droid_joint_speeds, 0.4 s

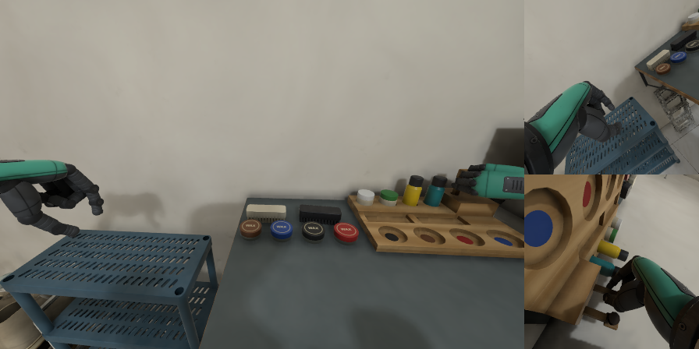R joints 80 61 -49 54 132 -54 -142, 726 -469 92, 93 -5 -36, 6 100 2, 1, tips 14 34 125, 16 56 125, 7 44 65, -10 42 58, -22 41 53. L joints 90 112 -49 132 104 -55 19, 432 328 159, 23 -15 -96, -95 16 -25, 14, tips 15 -26 124, 15 -68 125, 6 -43 74, -10 -40 66, -21 -39 60. Torso joints 159. Base. Head 6 10. Camera 203 10 343, 91 10 -40, 10 -99 -2

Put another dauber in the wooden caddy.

[-0.01, -0.03, 0.01, -0.05, 0.01, -0.05, -0.07, 1.00, 0.000, 0.000, 0.000, 0.000, 0.000, 0.000, 0.000, 0.000, 0.000, 0.000, 0.000, 0.000, 0.000, 0.000, 0.000, 0.00, 0.00, 0.00, 0.00, 0.00, 0.00, 0.00, 0.85, 0.000, 0.000, 0.000, 0.000, 0.000, 0.000, 0.000, 0.000, 0.000, 0.000, 0.000, 0.000, 0.000, 0.000, 0.000, 0.000, 0.000, 0.000, 0.000, 0.00, 0.00]
